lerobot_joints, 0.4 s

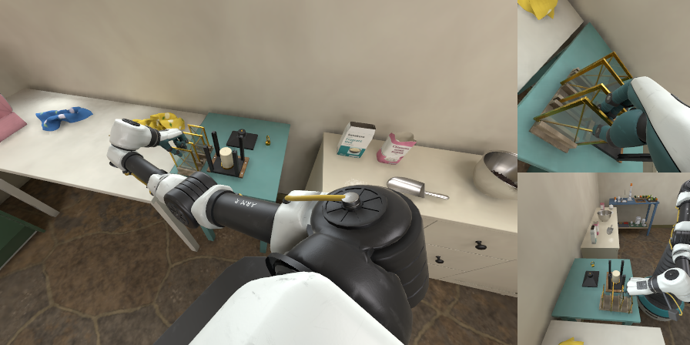R joints 55 -11 34 -51 -87 67, 631 -234 130, -19 -20 -96, 49 -87 9, 1, tips 15 38 125, 24 54 126, 7 55 126, -10 40 66, -22 39 59. Torso joints 398. Base. Head -47 51. Camera 51 -57 674, 42 -45 -79, -73 -69 1
{"j1.pos": 55.1, "j2.pos": -11.0, "j3.pos": 34.1, "j4.pos": -50.7, "j5.pos": -87.0, "j6.pos": 66.6, "grip.pos": 1, "thumb_x.pos": 14.9, "thumb_y.pos": 38.3, "thumb_z.pos": 125.3, "index_x.pos": 24.3, "index_y.pos": 54.5, "index_z.pos": 125.8, "middle_x.pos": 6.6, "middle_y.pos": 54.7, "middle_z.pos": 125.8, "ring_x.pos": -9.9, "ring_y.pos": 40.3, "ring_z.pos": 65.8, "little_x.pos": -21.5, "little_y.pos": 39.3, "little_z.pos": 59.2, "t1.pos": 398.0, "forward.pos": 0.0, "left.pos": 0.0, "turn_left.pos": 0.0, "pan.pos": -46.5, "tilt.pos": 51.3}

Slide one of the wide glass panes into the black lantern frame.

{"j1.pos": 55.1, "j2.pos": -11.1, "j3.pos": 34.2, "j4.pos": -50.7, "j5.pos": -87.1, "j6.pos": 66.6, "grip.pos": 0, "thumb_x.pos": 24.0, "thumb_y.pos": 89.5, "thumb_z.pos": 86.9, "index_x.pos": 17.8, "index_y.pos": 28.2, "index_z.pos": 110.4, "middle_x.pos": 4.4, "middle_y.pos": 29.4, "middle_z.pos": 108.4, "ring_x.pos": -9.8, "ring_y.pos": 40.3, "ring_z.pos": 61.0, "little_x.pos": -20.5, "little_y.pos": 39.3, "little_z.pos": 56.2, "t1.pos": 398.0, "forward.pos": 0.0, "left.pos": 0.0, "turn_left.pos": 0.0, "pan.pos": -46.5, "tilt.pos": 51.3}
